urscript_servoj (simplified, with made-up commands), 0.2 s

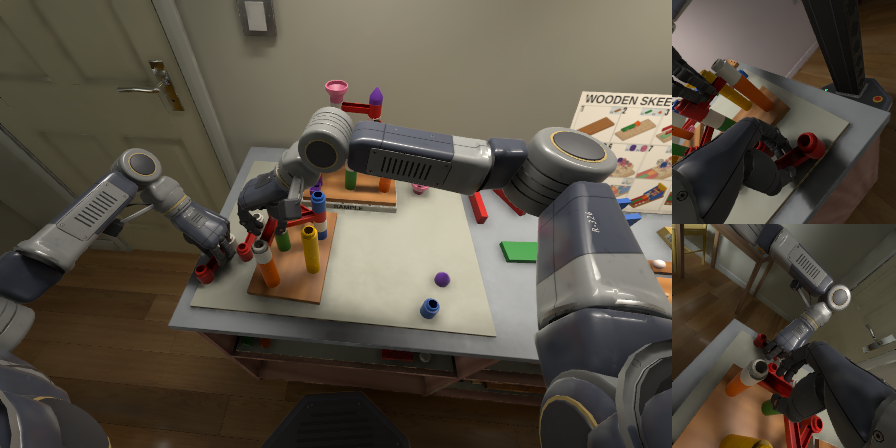R joints 14 90 -86 89 92 -55 -3, 439 114 975, 0 3 -100, 22 98 3, 25, tips 15 27 124, 24 67 125, 6 67 125, -10 43 56, -22 41 51. L joints 53 70 -82 69 105 -96 -99, 459 257 852, 0 1 -100, 44 90 1, 15, tips 15 -32 123, 24 -62 125, 6 -62 124, -10 -43 56, -22 -42 51. Torso joints 542. Base. Camera 110 -2 1397, 62 -3 -78, -5 -100 0
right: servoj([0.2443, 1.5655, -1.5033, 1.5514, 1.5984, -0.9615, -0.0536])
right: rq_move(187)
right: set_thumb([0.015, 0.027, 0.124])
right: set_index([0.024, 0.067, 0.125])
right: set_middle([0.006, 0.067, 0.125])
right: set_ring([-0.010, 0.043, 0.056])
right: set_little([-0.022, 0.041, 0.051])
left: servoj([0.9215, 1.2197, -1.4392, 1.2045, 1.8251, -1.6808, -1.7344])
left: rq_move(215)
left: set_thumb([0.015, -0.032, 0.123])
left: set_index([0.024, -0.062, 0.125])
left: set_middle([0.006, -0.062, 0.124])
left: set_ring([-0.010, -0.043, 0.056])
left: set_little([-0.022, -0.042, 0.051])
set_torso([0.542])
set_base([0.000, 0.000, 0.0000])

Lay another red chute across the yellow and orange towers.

right: servoj([0.2425, 1.5973, -1.4703, 1.5504, 1.6258, -0.9950, -0.0476])
right: rq_move(149)
right: set_thumb([0.015, 0.019, 0.124])
right: set_index([0.024, 0.075, 0.125])
right: set_middle([0.007, 0.075, 0.125])
right: set_ring([-0.010, 0.041, 0.060])
right: set_little([-0.022, 0.041, 0.055])
left: servoj([0.9263, 1.2590, -1.4381, 1.2240, 1.8640, -1.6908, -1.7103])
left: rq_move(254)
left: set_thumb([0.018, -0.055, 0.115])
left: set_index([0.022, -0.052, 0.121])
left: set_middle([0.006, -0.051, 0.120])
left: set_ring([-0.011, -0.042, 0.056])
left: set_little([-0.021, -0.042, 0.051])
